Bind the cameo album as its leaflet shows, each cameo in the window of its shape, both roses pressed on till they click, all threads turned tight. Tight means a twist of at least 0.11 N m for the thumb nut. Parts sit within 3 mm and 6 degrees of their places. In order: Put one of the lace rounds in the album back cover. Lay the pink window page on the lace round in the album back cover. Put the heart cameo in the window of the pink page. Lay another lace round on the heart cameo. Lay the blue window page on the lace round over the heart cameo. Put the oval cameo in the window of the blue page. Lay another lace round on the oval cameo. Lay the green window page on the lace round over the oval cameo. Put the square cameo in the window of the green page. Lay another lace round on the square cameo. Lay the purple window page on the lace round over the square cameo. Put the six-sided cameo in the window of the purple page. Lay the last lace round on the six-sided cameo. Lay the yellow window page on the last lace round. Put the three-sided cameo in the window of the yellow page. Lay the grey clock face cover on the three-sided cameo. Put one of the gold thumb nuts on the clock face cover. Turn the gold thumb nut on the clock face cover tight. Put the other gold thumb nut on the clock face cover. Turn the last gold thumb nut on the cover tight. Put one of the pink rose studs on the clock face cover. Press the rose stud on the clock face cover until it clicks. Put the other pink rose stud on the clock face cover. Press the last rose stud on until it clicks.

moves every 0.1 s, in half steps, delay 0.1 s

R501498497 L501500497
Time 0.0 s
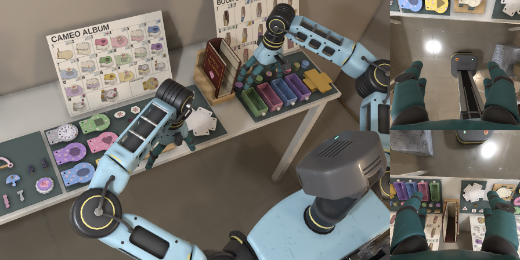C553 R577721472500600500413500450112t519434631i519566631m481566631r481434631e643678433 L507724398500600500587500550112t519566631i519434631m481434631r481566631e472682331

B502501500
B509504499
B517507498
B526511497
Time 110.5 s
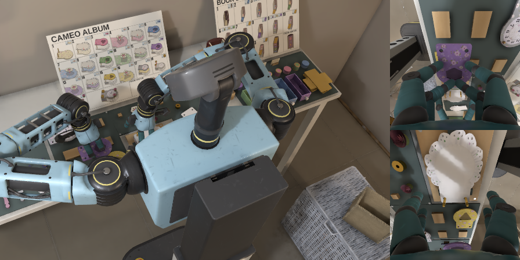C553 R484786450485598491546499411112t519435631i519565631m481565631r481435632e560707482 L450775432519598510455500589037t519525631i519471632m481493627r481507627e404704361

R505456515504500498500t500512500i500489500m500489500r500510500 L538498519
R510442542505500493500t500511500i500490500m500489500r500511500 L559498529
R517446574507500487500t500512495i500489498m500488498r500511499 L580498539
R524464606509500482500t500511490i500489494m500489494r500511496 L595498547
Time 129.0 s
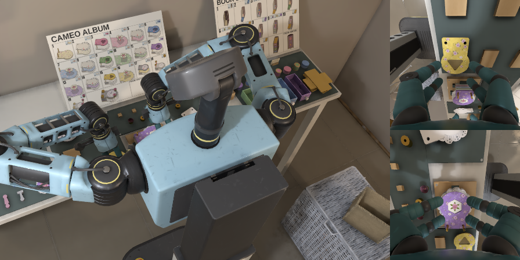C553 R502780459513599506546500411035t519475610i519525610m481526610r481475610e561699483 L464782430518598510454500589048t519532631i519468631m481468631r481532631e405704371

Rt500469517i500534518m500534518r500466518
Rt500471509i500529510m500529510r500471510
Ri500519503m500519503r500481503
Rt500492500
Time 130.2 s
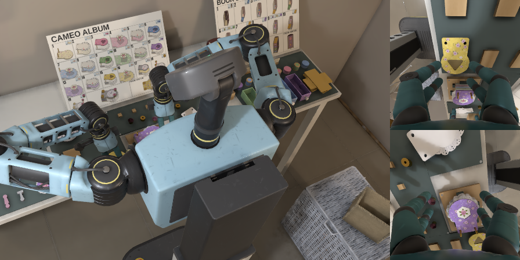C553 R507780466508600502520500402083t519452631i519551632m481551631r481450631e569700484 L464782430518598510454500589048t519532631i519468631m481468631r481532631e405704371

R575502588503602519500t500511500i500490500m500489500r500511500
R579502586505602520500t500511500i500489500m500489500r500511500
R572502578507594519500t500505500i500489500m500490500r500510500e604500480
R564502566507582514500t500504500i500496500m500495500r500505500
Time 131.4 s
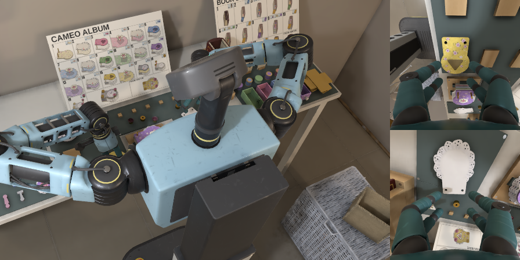C553 R527781490493599507430500429048t519468631i519532631m481532631r481468631e603701480 L464782430518598510454500589048t519532631i519468631m481468631r481532631e405704371

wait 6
R501500497
hold
hold
R499500498
hold
hold
hold
R501498497
hold
hold
hold
R502510499500502500500 L502510499
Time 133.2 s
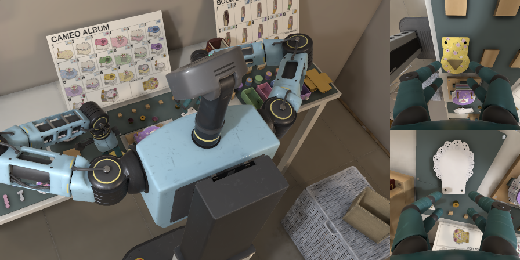C553 R527781490493599507430500429048t519468631i519532631m481532631r481468631e603701480 L464782430518598510454500589048t519532631i519468631m481468631r481532631e405704371

R503522501500504500500 L502522499
R504538503501506502500 L502540499
R504548503 L501550497
R503546501 L501548497
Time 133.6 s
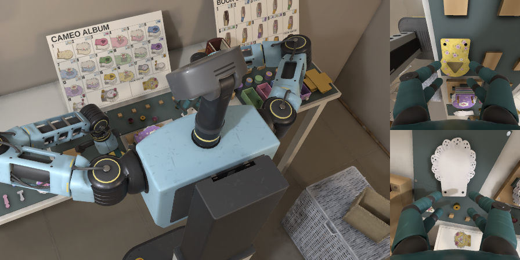C553 R527785490493599507428500430048t519468631i519532631m481532631r481468631e602703480 L464786430518598509454500589048t519532631i519468631m481468631r481532631e405706372

R502538499500502500500 L501538497
R502522499 L501522497
R501510497
hold
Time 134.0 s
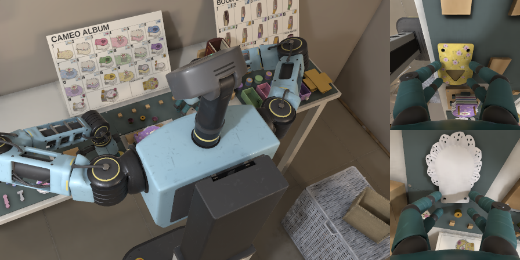C553 R527791490493599507427500431048t519468631i519532631m481532631r481468631e601706481 L464792430518598509454500589048t519532631i519468631m481468631r481532631e405708374

hold
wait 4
L499500498
hold
Lt500499500
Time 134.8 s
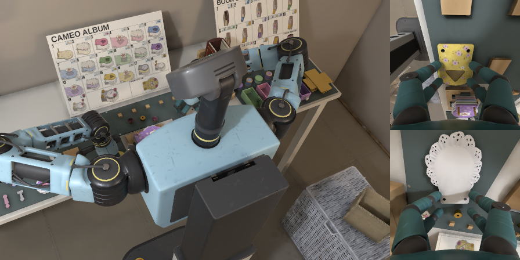C553 R527792490493599508427500431048t519468631i519532631m481532631r481468631e601706481 L464792430518598510454500589048t519532631i519468631m481468631r481532631e405709374

hold
hold
Rt500512500i500488500m500488500r500512500 Lt500488500i500512500m500512500r500488500
hold
Rt500513500i500487500m500487500r500513500 Lt500487500i500513500m500512500r500487500
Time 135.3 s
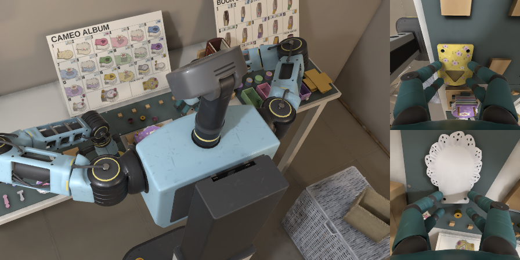C553 R527791490493599508427500431037t519474632i519528632m481527631r481473631e601706481 L464792430518598510454500589039t519527631i519471632m481473631r481527632e405709374

Rt500503498i500495498m500498499r500502499 Lt500500499i500502499r500494499
Rt500506497i500488496m500496497r500504497 Lt500500499m500505500r500495500
Rt500510496i500482494m500492496r500508496 Lt500493498i500510497m500505498r500495498
Rm500491496r500509496 Lt500488497i500515496m500509496r500490496
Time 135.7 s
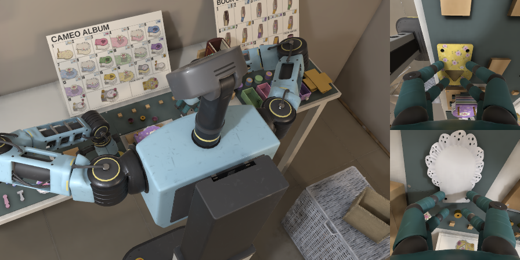C553 R527792490493599508427500431037t519475631i519528632m481519630r481481630e601706481 L464792430518598509454500589037t518527631i519473632m481482631r481517631e405708374

Lt500485497i500520495m500512495r500487495
R498490496500498500500m500497499r500503499 L499494498t500486496r500490496
R494476492500492500500 L497480499m500505498r500495498
R474464475501476502500 L487462500
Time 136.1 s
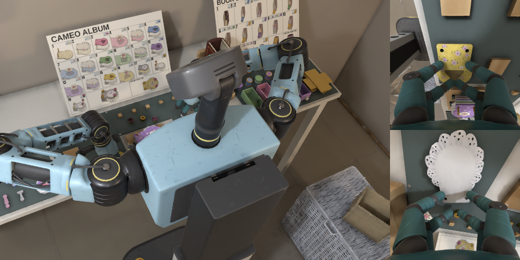C553 R527791490493599507428500431037t519475631i519528632m481511627r481489627e601706481 L464792430518598509454500589037t518525631i519472632m481492627r481506627e405708374

R448462450501452502500e465482511 L470442502e496486484
R424466424504426503500e437482518 L453434503e496472455
R405468404502406504500e416482520 L440432505e496470451
R396470393502396504500 L442440504499502498500e497478453
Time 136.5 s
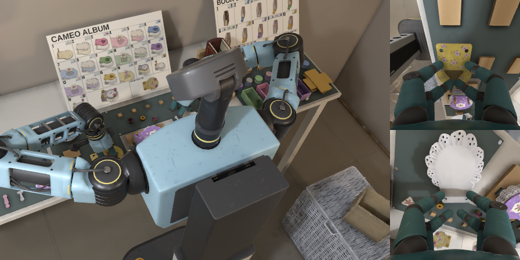C553 R518785482490599506451500413037t519475631i519528632m481511627r481489627e597703482 L458783431518598510454500589037t518525631i519471632m481492627r481506627e404706369

R393472388500392504500 L453454503e498488465
R399474392500394504500 L470470502e500492482
R410474400498402505500
R426478414498416505500 L496492500
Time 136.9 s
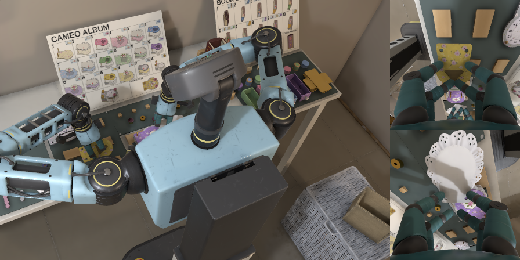C553 R501781464487599499509501400037t519475631i519528632m481511627r481489627e580701485 L450775432519598509455501589037t519525631i519471632m481492627r481506627e404703362

R445484434498436505500
R465488457497458504500
R482494478
hold
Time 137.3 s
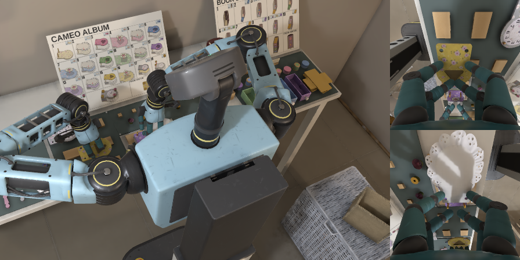C553 R491778453486599493544500410037t519475631i519528632m481511627r481489627e567701484 L450775432519598509455501589037t518525631i519471632m481492627r481506627e404702362

hold
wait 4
R504498500
hold
hold
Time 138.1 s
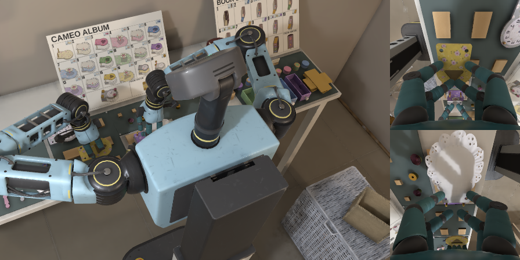C553 R491778453486599493545500411037t519475631i519528632m481511627r481489627e567701484 L450775432519598509455501589037t519525631i519471632m481492627r481506627e404702362

hold
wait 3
R496500496501500502500
R487500491
R473500487502500504500
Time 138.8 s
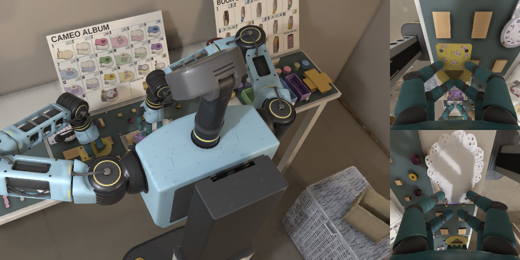C553 R490778453486599493545500411037t519475631i519528632m481511627r481489627e567701484 L450775432519598509455501589037t519525631i519471632m481492627r481506627e404702362

R468500485500500504500
R471504486
R479510490
R489512492
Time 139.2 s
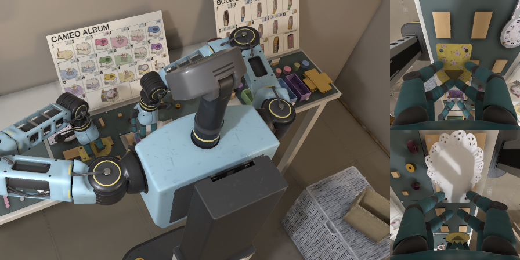C553 R485778451484598493545501411037t519475631i519528632m481511627r481489627e562702483 L450775432519598509455501589037t518525631i519471632m481492627r481506627e404702362

R496512497
hold
R502504499
hold
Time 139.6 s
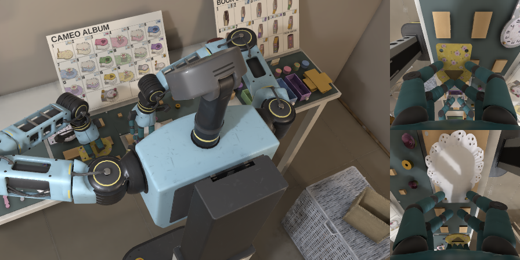C553 R484780450484598493545501411037t519475631i519528632m481511627r481489627e560703483 L450775432519598509455501589037t519525631i519471632m481492627r481506627e404702362

hold
hold
R504506498
R502514499
R502518499
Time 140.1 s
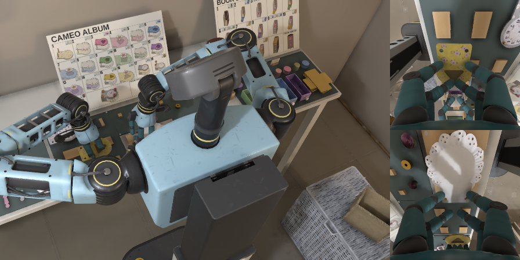C553 R484781450484598493545501411037t519475631i519528632m481511627r481489627e560704483 L450775432519598509455501589037t519525631i519471632m481492627r481506627e404702362

R502518499
R504512498
hold
hold
